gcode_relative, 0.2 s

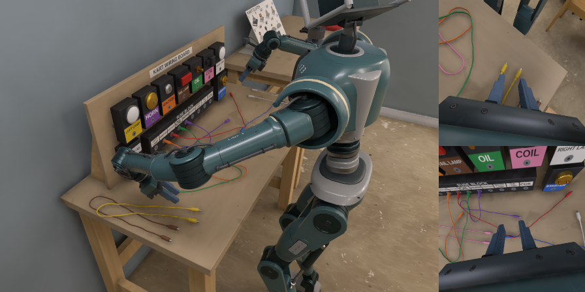R 466 -310 250, 54 10 -84, 19 -98 0, 28. L 413 322 100, -57 -34 -75, -52 86 1, 28. Base. Camera -90 954 882, 38 -71 -59, -88 -47 -1

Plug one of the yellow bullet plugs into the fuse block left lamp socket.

T1 G91 G1 X-17.3 Y-32.7 Z14.1 A-0.2 B1.3 C1.5 S27.7
T2 G91 G1 X-8.0 Y-0.1 Z-16.8 A-0.4 B0.6 C-11.4 S28.3
